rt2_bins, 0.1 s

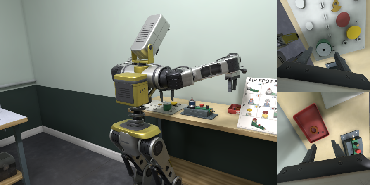R 544 -328 153, 0 0 -100, -100 8 0, 50. L 347 58 77, 0 0 -100, 89 -46 0, 72. Base. Camera -975 -908 536, 71 67 -23, 67 -74 -6

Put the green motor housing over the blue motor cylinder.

0 128 128 128 128 128 128 138 128 128 125 128 128 128 87 128 128 128
